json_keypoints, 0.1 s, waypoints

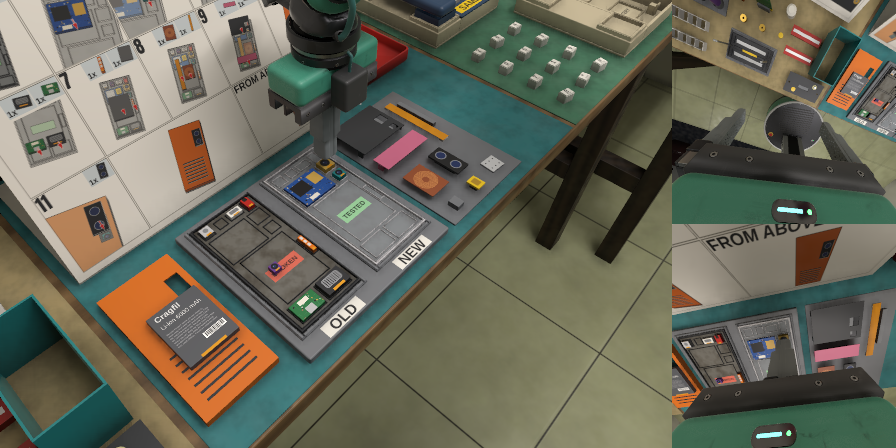R 545 -274 48, 0 0 -100, -24 -97 0, 0. L 499 183 234, 0 0 -100, 0 -100 0, 110. Camera 306 128 467, 31 -56 -77, -87 -49 1
{"right": {"points": [545.8, -274.5, 168.3, 547.7, -264.7, 48.3, 542.8, -284.1, 48.3]}, "left": {"points": [499.3, 182.8, 354.1, 499.1, 118.0, 234.0, 499.1, 248.0, 234.2]}}

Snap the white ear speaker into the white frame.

{"right": {"points": [547.5, -269.1, 170.3, 552.0, -252.8, 50.3, 541.5, -285.1, 50.3]}, "left": {"points": [499.2, 183.3, 354.0, 499.1, 118.5, 233.9, 499.1, 248.5, 234.1]}}
